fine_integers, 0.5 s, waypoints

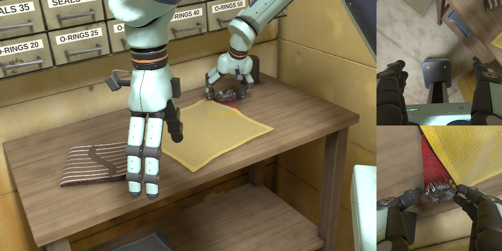R 561 -777 36, 30 -32 -90, 92 36 18, 78, tips 0 -51 177, 15 51 178, -15 49 178. L 528 -63 215, 0 0 -100, 0 -100 0, 152, tips 0 92 177, 15 -91 178, -15 -91 178. Camera 274 543 610, 28 -85 -46, -96 -27 -7
56127,-77667,3595,15639,21928,-1161,7841,0,-5105,17676,1517,5058,17838,-1517,4915,17814,52847,-6255,21464,-31413,-12,3,15230,0,9206,17655,1517,-9065,17799,-1517,-9065,17799

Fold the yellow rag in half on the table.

55656,-77210,4872,15481,22133,-1144,9084,0,-5889,17672,1517,5730,17835,-1517,5734,17809,52809,-7411,21049,-31406,-562,5,15107,0,8606,17655,1517,-8465,17799,-1517,-8465,17799
